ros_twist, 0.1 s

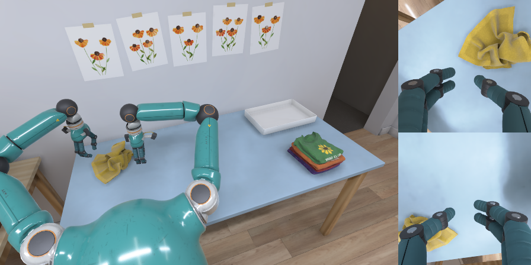R 425 -55 204, 3 2 -100, -98 19 -3, 29, tips 0 -24 145, 12 22 147, -12 22 147. L 537 167 223, 5 -1 -100, 85 -52 5, 29, tips 0 24 146, 12 -23 146, -12 -23 147. Base. Camera -313 -127 843, 77 -21 -60, -30 -95 -6

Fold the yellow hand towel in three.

right_twist: {linear: {x: 0.029, y: 0.075, z: -0.032}, angular: {x: -0.02, y: 0.05, z: -0.28}}
right_gripper: {position: 0.031}
right_thumb: {thumb_x: 0.000, thumb_y: 0.000, thumb_z: 0.000}
right_index: {index_x: 0.000, index_y: 0.013, index_z: 0.001}
right_middle: {middle_x: 0.000, middle_y: 0.013, middle_z: 0.001}
left_twist: {linear: {x: 0.109, y: 0.033, z: -0.022}, angular: {x: 0.10, y: -0.08, z: -0.60}}
left_gripper: {position: 0.031}
left_thumb: {thumb_x: 0.000, thumb_y: 0.000, thumb_z: 0.000}
left_index: {index_x: 0.000, index_y: -0.010, index_z: 0.001}
left_middle: {middle_x: 0.000, middle_y: -0.011, middle_z: 0.001}
cmd_vel: {linear: {x: 0.000, y: 0.000}, angular: {z: 0.00}}
